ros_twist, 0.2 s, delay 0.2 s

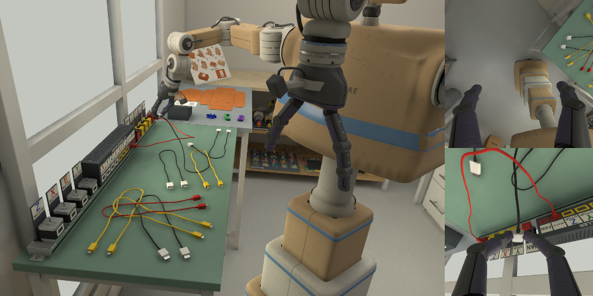R 224 -679 156, 15 -42 -90, 94 33 0, 13, tips 0 -16 145, 0 13 145. L 377 161 363, 0 0 -100, 0 -100 0, 126, tips 0 75 146, 0 -74 147. Base. Camera 749 447 583, -54 -73 -42, -81 58 5

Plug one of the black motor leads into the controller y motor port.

right_twist: {linear: {x: 0.194, y: 0.156, z: -0.039}, angular: {x: 0.03, y: 0.00, z: 0.93}}
right_gripper: {position: 0.000}
right_thumb: {thumb_x: 0.000, thumb_y: 0.016, thumb_z: -0.007}
right_index: {index_x: 0.000, index_y: -0.011, index_z: -0.009}
left_twist: {linear: {x: 0.000, y: 0.000, z: 0.000}, angular: {x: 0.00, y: 0.00, z: 0.00}}
left_gripper: {position: 0.126}
left_thumb: {thumb_x: 0.000, thumb_y: 0.000, thumb_z: 0.000}
left_index: {index_x: 0.000, index_y: 0.000, index_z: 0.000}
cmd_vel: {linear: {x: 0.000, y: 0.000}, angular: {z: 0.00}}
